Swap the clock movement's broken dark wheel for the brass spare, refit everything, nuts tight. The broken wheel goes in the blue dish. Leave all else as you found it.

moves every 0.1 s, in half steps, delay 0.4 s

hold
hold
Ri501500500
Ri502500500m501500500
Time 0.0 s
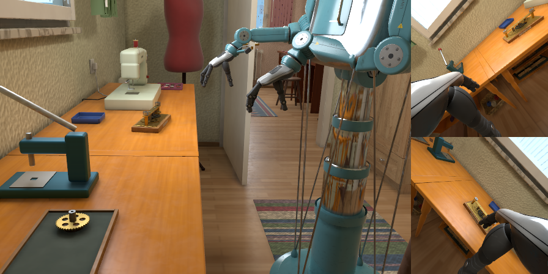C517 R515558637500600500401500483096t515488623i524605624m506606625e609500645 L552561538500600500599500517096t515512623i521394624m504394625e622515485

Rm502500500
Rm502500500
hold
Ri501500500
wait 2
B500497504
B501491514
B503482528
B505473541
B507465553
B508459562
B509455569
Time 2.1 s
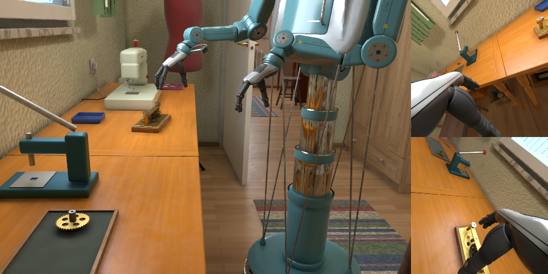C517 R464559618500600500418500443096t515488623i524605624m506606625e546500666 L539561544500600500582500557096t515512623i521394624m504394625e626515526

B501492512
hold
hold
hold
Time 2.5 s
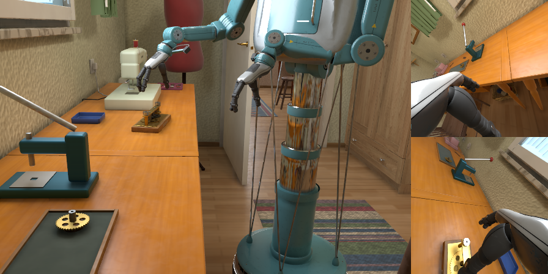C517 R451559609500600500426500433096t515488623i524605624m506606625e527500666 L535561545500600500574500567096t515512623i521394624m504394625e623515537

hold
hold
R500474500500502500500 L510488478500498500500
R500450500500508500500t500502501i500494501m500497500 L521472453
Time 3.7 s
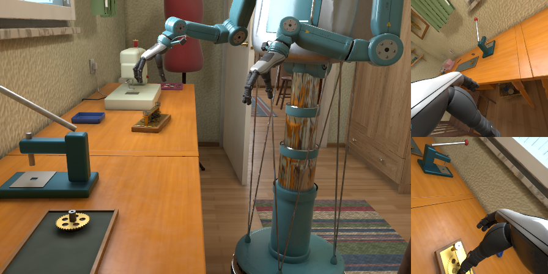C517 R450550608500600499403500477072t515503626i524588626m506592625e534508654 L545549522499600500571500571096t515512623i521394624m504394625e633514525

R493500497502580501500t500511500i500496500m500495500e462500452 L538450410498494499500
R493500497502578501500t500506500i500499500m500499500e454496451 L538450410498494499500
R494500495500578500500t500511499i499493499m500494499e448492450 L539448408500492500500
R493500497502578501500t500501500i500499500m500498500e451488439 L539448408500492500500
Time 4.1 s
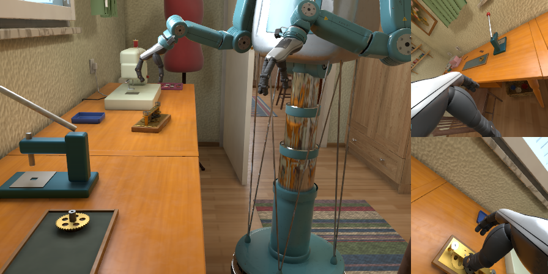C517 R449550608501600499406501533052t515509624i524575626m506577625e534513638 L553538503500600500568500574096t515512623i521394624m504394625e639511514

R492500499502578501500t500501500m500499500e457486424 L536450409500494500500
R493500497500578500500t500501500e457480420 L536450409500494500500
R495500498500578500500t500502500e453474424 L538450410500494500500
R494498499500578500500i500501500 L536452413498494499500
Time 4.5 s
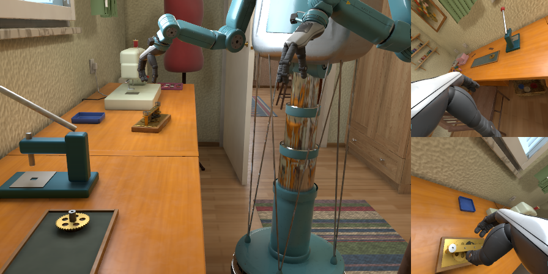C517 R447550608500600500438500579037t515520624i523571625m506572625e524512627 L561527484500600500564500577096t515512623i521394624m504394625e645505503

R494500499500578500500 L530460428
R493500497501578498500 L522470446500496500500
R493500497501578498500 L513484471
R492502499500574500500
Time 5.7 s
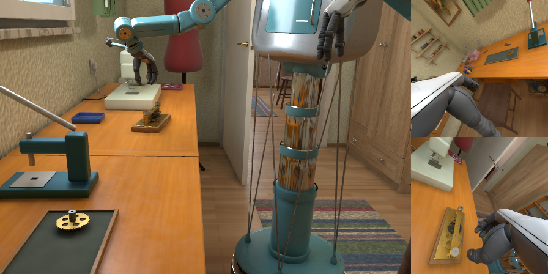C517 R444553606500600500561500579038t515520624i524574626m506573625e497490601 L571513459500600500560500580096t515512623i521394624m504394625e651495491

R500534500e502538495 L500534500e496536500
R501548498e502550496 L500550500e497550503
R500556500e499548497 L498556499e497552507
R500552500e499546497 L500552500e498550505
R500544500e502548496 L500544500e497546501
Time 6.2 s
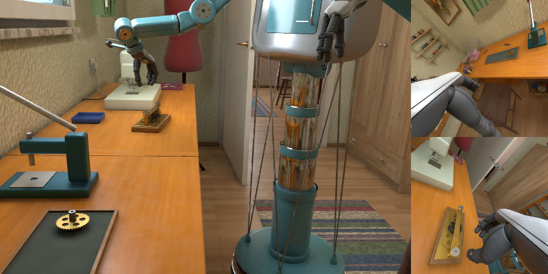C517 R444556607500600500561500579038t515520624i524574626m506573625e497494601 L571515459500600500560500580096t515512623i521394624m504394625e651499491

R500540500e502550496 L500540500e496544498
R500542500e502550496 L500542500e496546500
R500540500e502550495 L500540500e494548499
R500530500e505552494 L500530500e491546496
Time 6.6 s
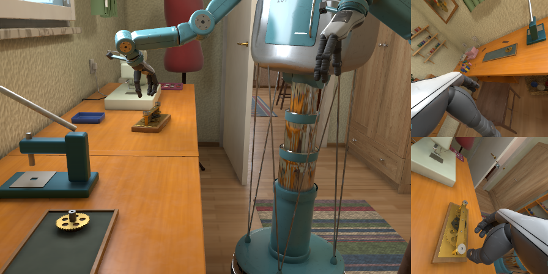C517 R444566607500600500561500579038t515520624i524574626m506573625e497504600 L571526459500600500560500580096t515512623i521394624m504394625e651509492

Re505534494 Le491530496
hold
hold
hold
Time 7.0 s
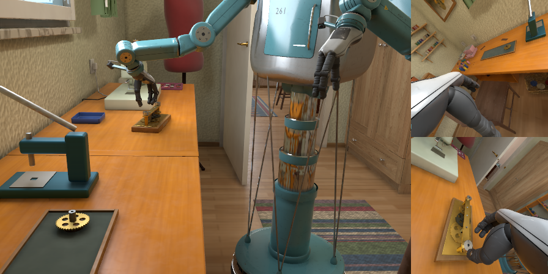C517 R444575607500600500561500579038t515520624i524574626m506573625e498515599 L571534459500600500560500580096t515512623i521394624m504394625e650519492

hold
hold
R500514500502500501500i500499500
R500528500t500506499i500496499m500497499
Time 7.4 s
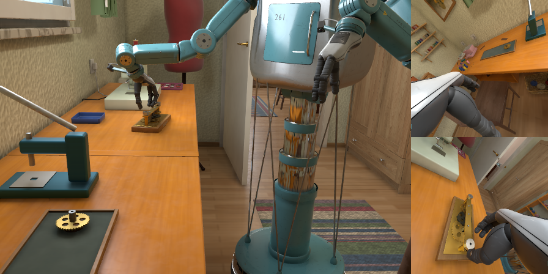C517 R444575607500600500561500579038t515520624i524574626m506573625e498516599 L571535459500600500560500580096t515512623i521394624m504394625e650520492

R500532500t500502500i500497500m500498500
R498526499t500505500i500497500m500498500
R500516500t501511498i499494499m500495499
Rt500502500i500498500m500499500
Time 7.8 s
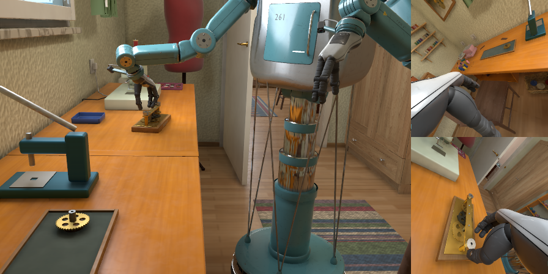C517 R444578607500600501561499579037t515521624i524572625m506573625e498516599 L571535459500600500560500580096t515512623i521394624m504394625e650520492

Rt500497500i500502500
Rt499495501i501500501m500499501
Ri500496501m500496501
Ri500495500
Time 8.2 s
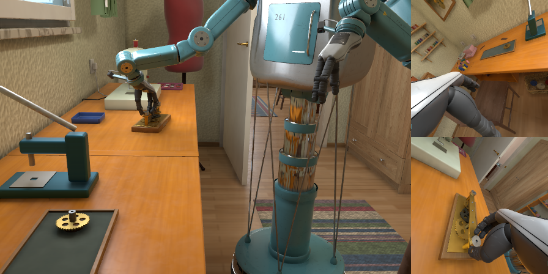C517 R444582606500600500561500579024t516528623i523567625m506569624e496515599 L571535459500600500560500580096t515512623i521394624m504394625e650520492

Ri500493500m500495500
Ri500493499m500494499
Ri500499500m500494500
Rt500503500i499497499m500499499
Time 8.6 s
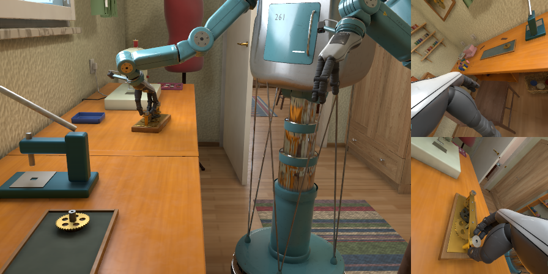C517 R444582607500600500561500579027t515523624i524565626m506566626e497515600 L571535459500600500560500580096t515512623i521394624m504394625e650520492

Rt501509498i499495498m500497498
Rt501516496i499491497m500493496
Rt502519494i498489496m500491496
R498500499500492500500t501517495m500491496
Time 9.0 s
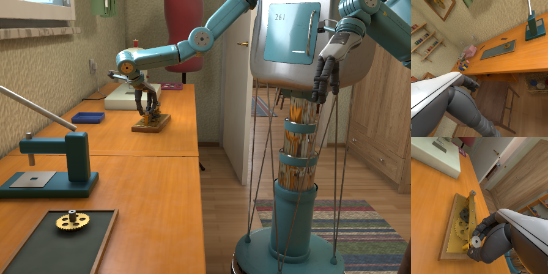C517 R444582607500600501561499579024t515524624i524563626m506563626e497515600 L571535459500600500560500580096t515512623i521394624m504394625e650520492

R498500499500454500500t501517495i498489496m499490496
R498498499500412500500i498489497
R501498498500390500500
R501500498500386500500
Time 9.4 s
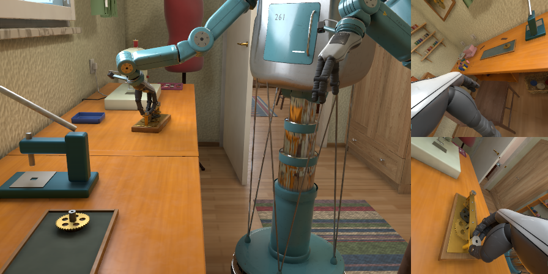C517 R444582607500600501559499580018t516529623i524561625m507563625e497515600 L571535459500600500560500580096t515512623i521394624m504394625e650520492

R501500498500386500500e586558578
R501498498500386500500e569544605
R500500500500384500500
R502500501501384498500
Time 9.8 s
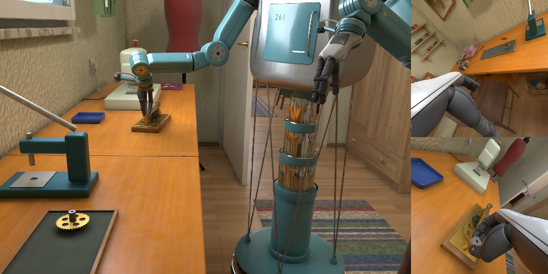C517 R444582607500600501504499600018t516529624i524560625m506562625e510525602 L571535459500600500560500580096t515512623i521394624m504394625e650520492

R502500501501386498500e527496630
R499500502498386499500
R501500503498386499500
R501498503498386499500
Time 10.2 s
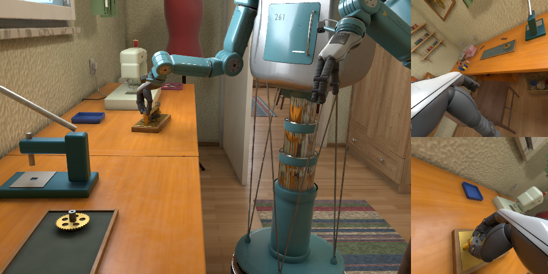C517 R444582606500600501422499563017t516529624i524560625m505562625e527536628 L571535459500600500560500580096t515512623i521394624m504394625e650520492

R499500502499386497500
R499500502499390497500t499517495
R499498502499404497500
R498498504499420497500
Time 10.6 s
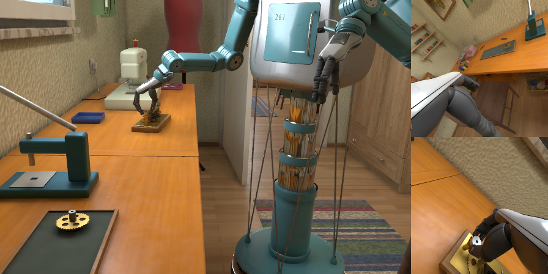C517 R444582606499600501401499485017t516529623i524561625m505562625e525528655 L571535459500600500560500580096t515512623i521394624m504394625e650520492

R496500505499428497500
R495500506500428500500
R495498506500426500500
R494498504500422500500
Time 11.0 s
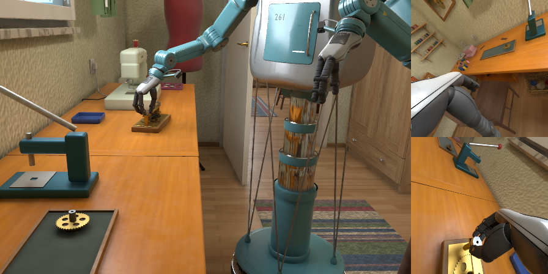C517 R445582606500600501435501424017t514529624i523559625m505562625e508509671 L571535459500600500560500580096t515512623i521394624m504394625e650520492

R494500504501410498500
R495500502501396498500
R495500502500388500500
R495500502500388500500t500515496i499492497m500492497
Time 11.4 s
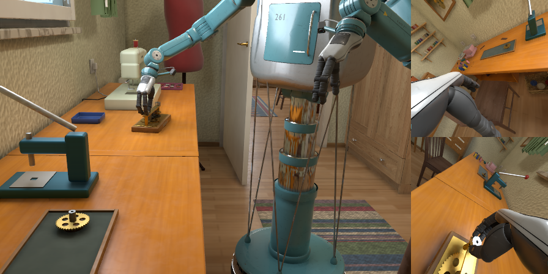C517 R445582606500600501482501402017t515529624i524560625m505562625e500505666 L571535458500600500560500580096t515512623i521394624m504394625e650520492

R496498500501420498500t500506499i499496499m500497499
R496496500501462498500t500499500i499500500m500501500
R496498500t499499500i499501500
Rt499498500i500501500m500502500
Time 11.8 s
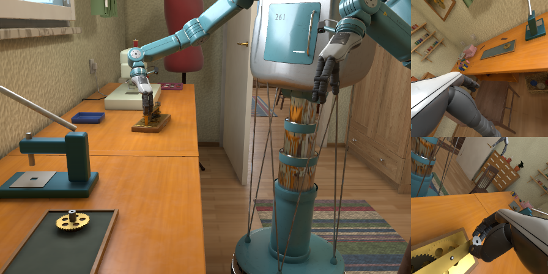C517 R445582607499600500555501416017t516529624i524560625m505562625e489507647 L571535459500600500560500580096t515512623i521394624m504394625e650520492

R496500498502534501500t499498500i500501500m500502500
R498500499502576501500t500496500i500504500m500505500
R499500502500602500500t500495500i500508499m500506500
R501498503498608499500t500497500i500508499m501505500
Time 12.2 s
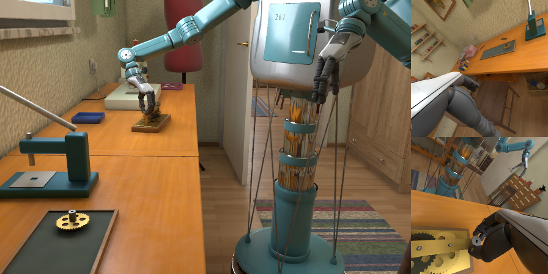C517 R444582607500600500568500427022t516527624i524563626m505564625e486506640 L571535459500600500560500580096t515512623i521394624m504394625e650520492

R499498502498602499500t500499500i500504499
R497498501499594502500i500501500e538474572
R498498499499586502500i500499500e530478555
R503498497497582501500e544508535
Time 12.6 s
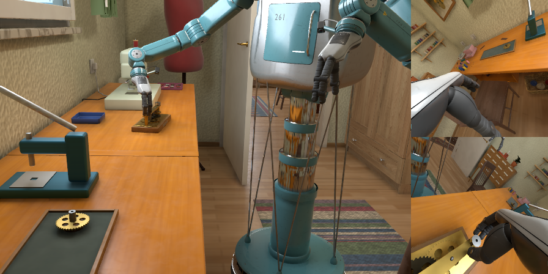C517 R444582607500600501513501401032t516523624i524570625m506570625e496507659 L571535459500600500560500580096t515512623i521394624m504394625e650520492

R502498496497580501500e562544512
R499498497497584501500
R497500501499592502500e585588461
R497500503501598503500
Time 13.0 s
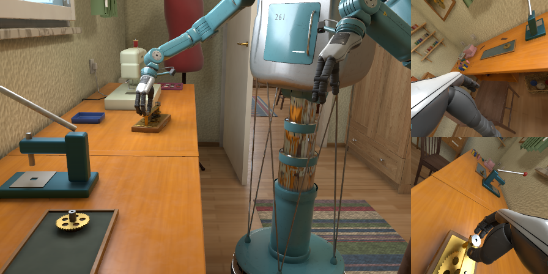C517 R444582607501600501452502412033t516523624i524571625m506571625e504505670 L571535459500600500560500580096t515512623i521394624m504394625e650520492

R498500504502604501500
R499500502502608501500
R500502500502610501500
R501500498502610501500
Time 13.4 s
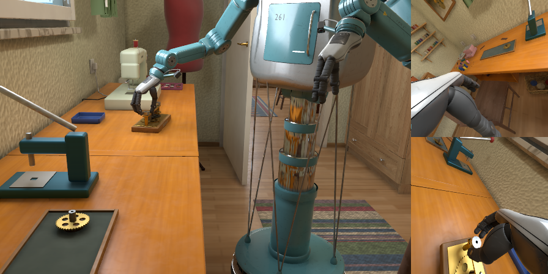C517 R444582606500600500409500458033t516523624i524571625m506571625e520521664 L571535459500600500560500580096t515512623i521394624m504394625e650520492

R502502496503608499500e485520386
R502502496503608499500e457500409
R501500498503608499500e436486428
R501500498501608498500e431478423
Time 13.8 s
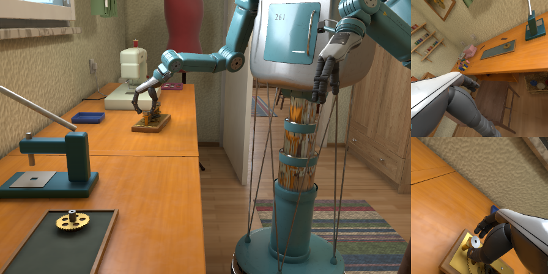C517 R444582607499600499406500533033t516523624i524571625m506571625e529535639 L571535459500600500560500580096t515512623i521394624m504394625e650520492

R500498500501608498500
R502498496501608498500
R502500496501606498500
R502500496501606498500
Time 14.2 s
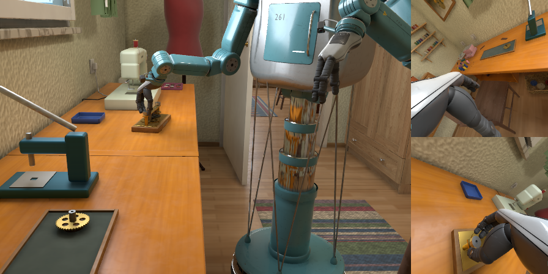C517 R444582607499600500455500589033t516523624i524571625m506571625e519533622 L571535459500600500560500580096t515512623i521394624m504394625e650520492

R501500498501606498500
R501498498500588500500
R502498496500548500500
hold
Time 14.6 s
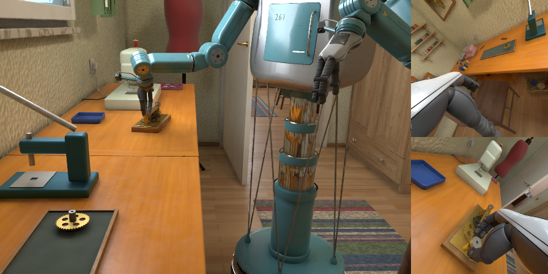C517 R444582607499600500530500596033t516523624i524571625m506571625e505523605 L571535459500600500560500580096t515512623i521394624m504394625e650520492

hold
hold
Rt500501500i500499500m500498500
Rt500504500i500496500m500495500
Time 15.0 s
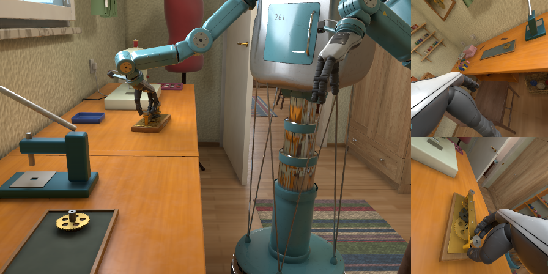C517 R444582607500600501565500576033t516523624i524571625m506571625e495514602 L571535459500600500560500580096t515512623i521394624m504394625e650520492

hold
Ri500496500m500495500
Rt499503500i500496500m500495500
Rt499503500i500496500m500495500
Rt500503500i500496500m500501500
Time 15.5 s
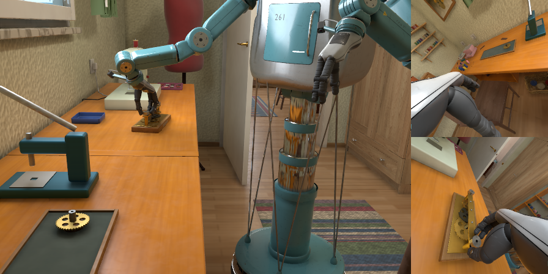C517 R444582607500600501565500576027t516525624i524568625m506567625e495514602 L571535459500600500560500580096t515512623i521394624m504394625e650520492

Rt500499500i500496500
Rt500499500i499500500m500499499
Rt500504499i499499499m500495499
Rt501509498i499496498m500493498
Rt501506499i500498499m500496499
R500500500500494500500t500506499i500497500m500496499
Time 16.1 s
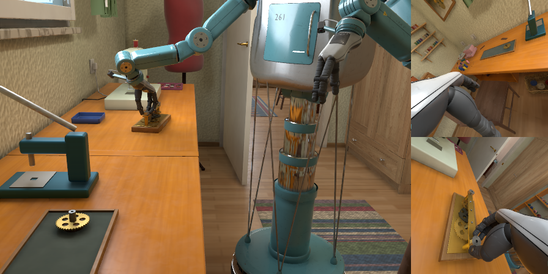C517 R444582607500600501565500576022t515527624i524563625m506565625e495514602 L571535459500600500560500580096t515512623i521394624m504394625e650520492

R499500502500458500500t500507499m500495499
R499500502500416500500i499496499m500495498
R500500500500390500500t501508498m500494498
R500500500500384500500t501510497
R500500500500384500500t501511497i500496499m499494498
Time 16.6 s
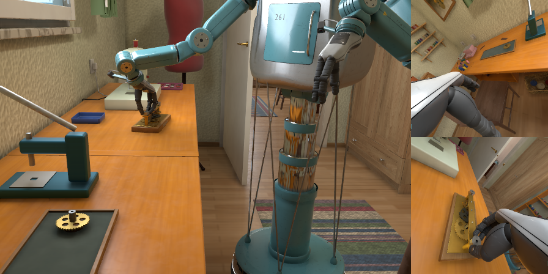C517 R444582607500600500556500583019t515529624i524563625m507564626e498517602 L571535459500600500560500580096t515512623i521394624m504394625e650520492

R500500500500384500500t500512497
R500500500500384500500e553524616
R499500502500384500500i499495499
R499500502500382500500m500494497
